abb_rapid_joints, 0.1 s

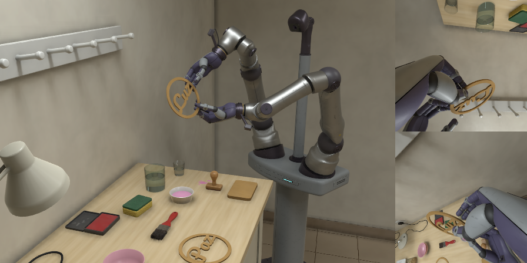R joints -46 43 39 -52 82 148, 626 -4 407, 76 44 -47, 19 -85 -49, 26, tips 16 30 137, 24 72 138, 5 73 138, -14 73 134. L joints -12 23 100 132 33 63, 630 37 315, 85 -15 51, -21 79 57, 0, tips 17 -42 137, 23 -58 138, 6 -57 137, -12 -54 134. Camera 1548 1228 732, -57 -75 -32, -79 61 -1
T_ROB_R: MoveAbsJ [-46.0,43.0,38.8,-52.3,81.7,147.9], vmax, fine, tool0;
T_ROB_R: g_MoveTo 25.8;
T_ROB_R: Set_thumb [16.3,30.2,136.9];
T_ROB_R: Set_index [24.3,72.2,138.1];
T_ROB_R: Set_middle [5.5,72.8,137.7];
T_ROB_R: Set_ring [-13.8,73.1,134.0];
T_ROB_L: MoveAbsJ [-11.7,22.9,99.8,132.2,33.3,62.8], vmax, fine, tool0;
T_ROB_L: g_MoveTo 0.0;
T_ROB_L: Set_thumb [17.1,-42.2,136.8];
T_ROB_L: Set_index [23.0,-57.8,138.2];
T_ROB_L: Set_middle [5.5,-56.7,137.2];
T_ROB_L: Set_ring [-12.0,-53.8,134.0];

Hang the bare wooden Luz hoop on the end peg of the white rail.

T_ROB_R: MoveAbsJ [-45.6,46.0,34.0,-52.2,82.6,146.4], vmax, fine, tool0;
T_ROB_R: g_MoveTo 20.3;
T_ROB_R: Set_thumb [16.8,34.2,136.4];
T_ROB_R: Set_index [24.3,69.2,137.6];
T_ROB_R: Set_middle [5.5,71.3,137.7];
T_ROB_R: Set_ring [-13.8,70.1,134.0];
T_ROB_L: MoveAbsJ [-11.7,22.9,99.8,132.1,33.4,62.8], vmax, fine, tool0;
T_ROB_L: Set_thumb [16.1,-62.2,128.8];
T_ROB_L: Set_index [22.0,-44.1,132.3];
T_ROB_L: Set_middle [5.5,-54.7,137.2];
T_ROB_L: Set_ring [-12.2,-50.9,132.7];
